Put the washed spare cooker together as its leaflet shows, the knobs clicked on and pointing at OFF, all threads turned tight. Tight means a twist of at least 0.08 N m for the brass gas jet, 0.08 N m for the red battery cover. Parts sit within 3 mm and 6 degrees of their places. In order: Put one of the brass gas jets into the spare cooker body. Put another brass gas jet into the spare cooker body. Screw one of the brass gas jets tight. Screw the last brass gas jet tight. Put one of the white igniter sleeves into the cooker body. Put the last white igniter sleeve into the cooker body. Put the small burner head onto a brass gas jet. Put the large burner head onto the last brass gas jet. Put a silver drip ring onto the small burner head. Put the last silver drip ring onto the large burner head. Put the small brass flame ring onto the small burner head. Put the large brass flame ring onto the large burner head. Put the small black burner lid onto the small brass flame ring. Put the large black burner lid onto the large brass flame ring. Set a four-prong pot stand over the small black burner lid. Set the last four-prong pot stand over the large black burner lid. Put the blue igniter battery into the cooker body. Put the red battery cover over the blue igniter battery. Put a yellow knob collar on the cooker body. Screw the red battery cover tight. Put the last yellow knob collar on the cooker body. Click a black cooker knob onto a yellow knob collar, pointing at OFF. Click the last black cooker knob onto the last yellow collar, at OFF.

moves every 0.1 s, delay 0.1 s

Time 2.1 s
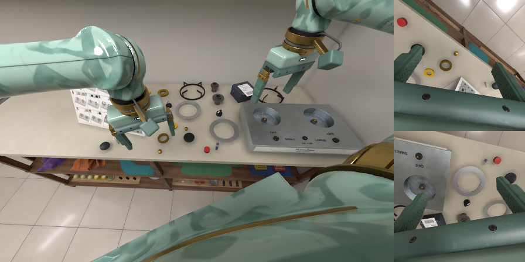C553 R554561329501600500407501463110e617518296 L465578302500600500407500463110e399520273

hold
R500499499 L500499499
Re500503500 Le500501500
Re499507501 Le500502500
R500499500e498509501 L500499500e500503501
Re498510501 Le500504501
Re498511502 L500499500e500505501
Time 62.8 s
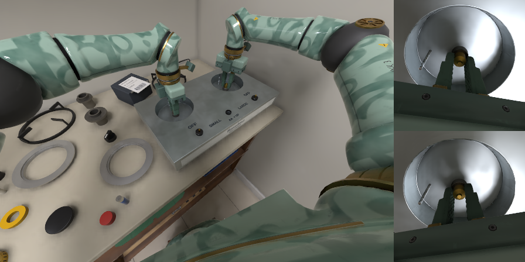C553 R532587380500600500577500436018e579527325 L477587340499600500542500409018e435522282

R500499501500538499500 L502500501500546499500
R501499501500540499500 L503500501500542499500
R501499501500538500500 L503500501500538499500
R501499501500535500500 L502500500500535499500
R500499501500532500500 L501500500500532499500
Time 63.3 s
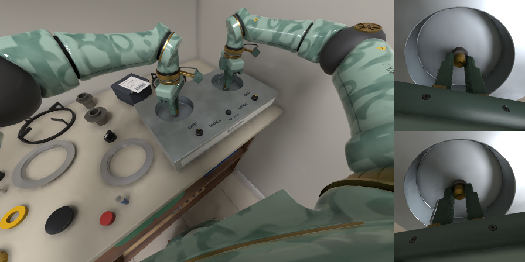C553 R533587380500600500519500402018e579529325 L477587340499600500466500406018e435521282

R499499500500524499500 L500500501500524499500
R499499501500512500500 L500500501500513500500
R499499501500504500500
hold
hold
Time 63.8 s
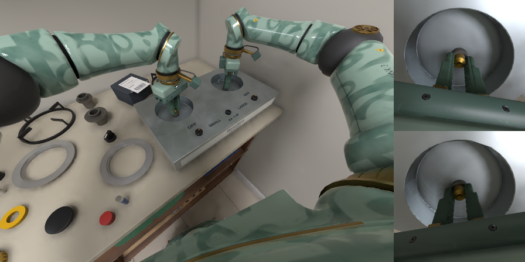C553 R532587380500600500490500400018e579529325 L477587340500600500440500420018e435521282

R500500500 L500500500500500500500
hold
hold
hold
R500500500500500500500
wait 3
R500500500500500500510 L500500500500500500510
hold
hold
R500499499 L500499499
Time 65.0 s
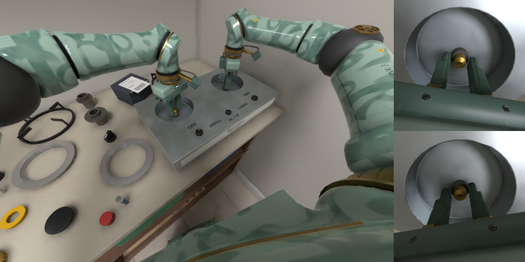C553 R533588380500600500490500400028e579529324 L477587340500600500440500420028e435521282

R500497499 L500497499
R500486499500499500500 L500487500
R497475499500497500500 L498475499
R486469494501490499500 L487468490
R473470487501482497503 L474468481500500500503
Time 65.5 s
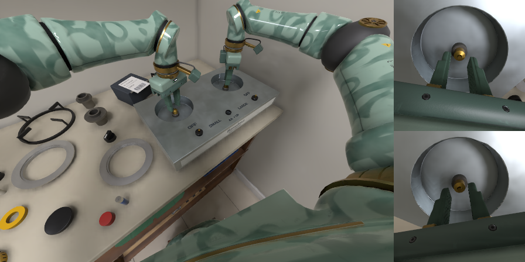C553 R531581380500600500494500400028e578527324 L476580339500600500440500420028e435518281

R461475482500476495500 L463473475
R455482480500472495500 L458480471
R453488479501469495500 L455486469
R452491479503467496500 L454490468
R451493479503465496500 L453492467
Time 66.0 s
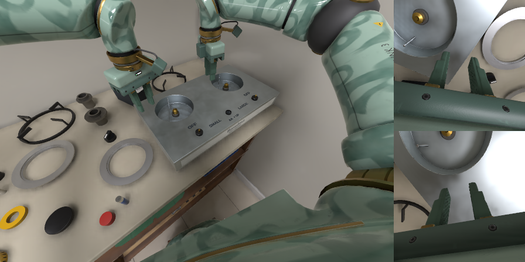C553 R509570371508600504542500409031e565518326 L456568326500600501440501420031e412506272

R451495480504463496500 L453494467
R451497480505462496500 L454495467
R451498480505462497500 L454496467
R450499480505462498500 L454497468
R448500480506461499500 L453499468
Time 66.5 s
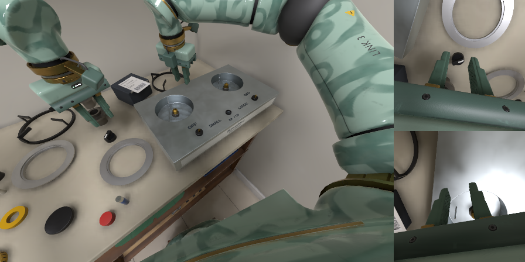C553 R483569361508598518591500458031e548514325 L431566309500600501440501420031e389503253

R448501480507461500500 L453499468
R448502479507462500500 L454499467
R448503479506463501500 L454500467
R447504479505464502500 L456501469
R448506478505466503500 L463501474499500500500
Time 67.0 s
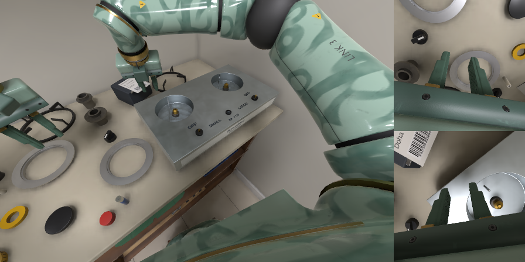C553 R454570350493595530596499527031e531514322 L406565293500600501440501420031e374505230

R448507478504468504500 L473501481
R449510479503471505500 L486501489
R452513480503474505500
R463516484503480504500
R476515490502487503500
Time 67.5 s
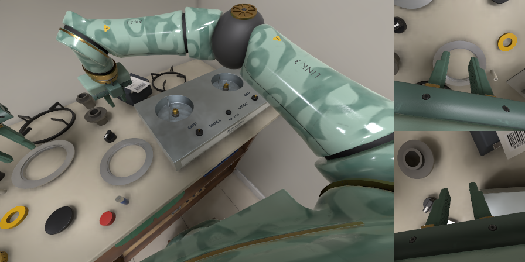C553 R427575339472592527568500573031e516521317 L397566286500600500440500420031e370508219

R489510496500494502500
R497503499
hold
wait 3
R501500500
hold
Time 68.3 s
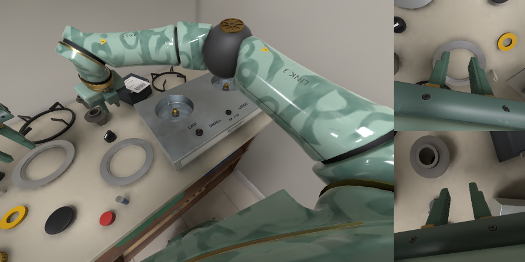C553 R423579337468591525562500579031e512525316 L397566286500600500440500420031e370508219

R501500500
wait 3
B500500503
B500502513
B500504528
B500507542
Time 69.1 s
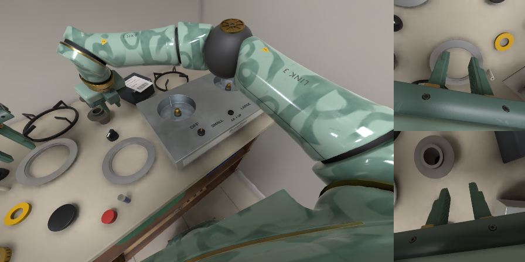C553 R423579337468591525562501578031e514525316 L397566286500600500440500420031e370508220

B500509554
B500510564
B500510570
L500499499 B499511574
B499511574
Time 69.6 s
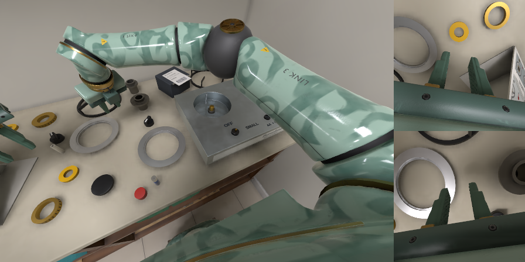C553 R423579337468591525562501578031e516525316 L397566286500600500440500420031e371508223

B500511570
B500510564
B500508555
B500506543
B500505529
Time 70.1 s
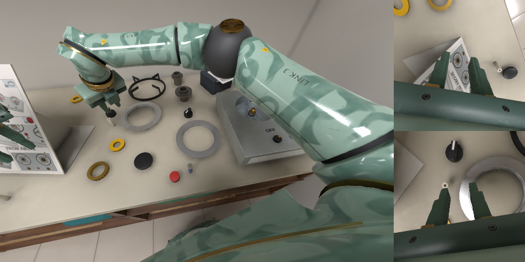C553 R423579337468591525562500578031e515525316 L397566286500600500440500420031e371508221

B500503514
hold
hold
hold
hold
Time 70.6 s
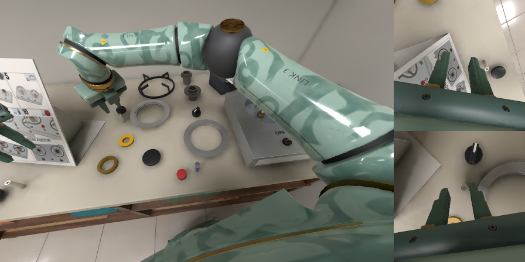C553 R423579337468591525562500578031e512525316 L397566286500600500440500420031e370508219

R503499500 L490504495498494497500
R506498500501501500500 L479509491496486493500
R505498500 L469514487494476488500
L464516485493468483500
L461518486495464481500
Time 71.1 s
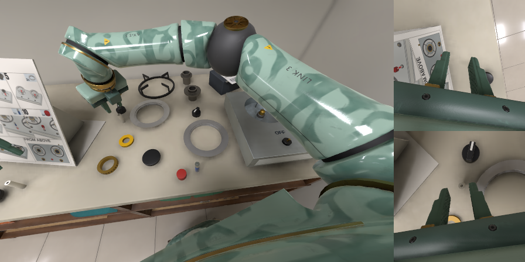C553 R425579337468591526563500578031e514524317 L386570282514599495463500407031e368513215

L462517487497465481500
L468513489499474486500
L477509492500484491500
L488505496500492496500
hold
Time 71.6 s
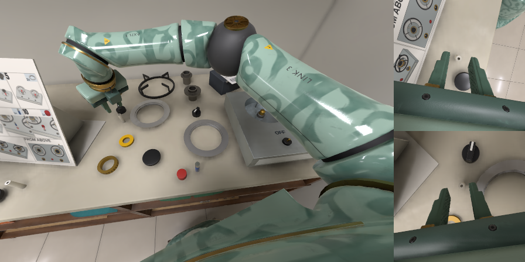C553 R425579338468591526563500578031e514524317 L370578276541591504510500401031e365524204

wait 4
R500499499
hold
hold
hold
R497509503 L504509499
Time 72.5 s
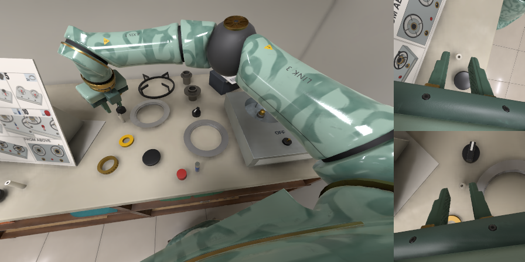C553 R425579337468591526563500578031e514524317 L369578276541591504511500401031e365524204

R495518506 L506519499
R495525505 L505525499
R498526503 L503525499
R500522501500500500500 L502520499
R500515500 L501513499
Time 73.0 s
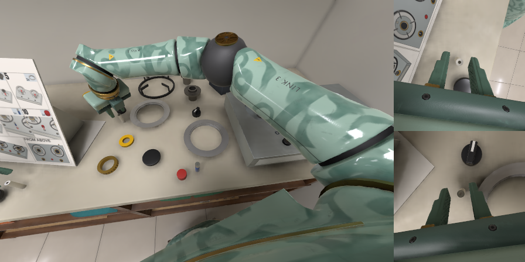C553 R423588339468591526563500578031e512530316 L371588276541591504511500401031e365527204

L500507500
R501502499
hold
R501499500500500500469 L501499499500500500469
hold
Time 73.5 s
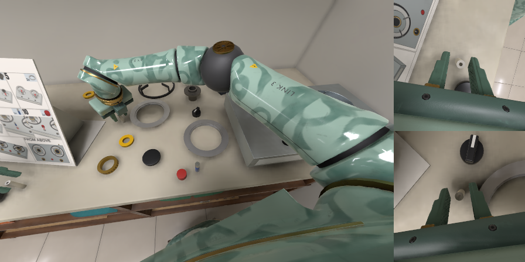C553 R423593339469591526563500578031e511533316 L371592276541591504511500401031e364528204

hold
hold
L500499500
hold
hold
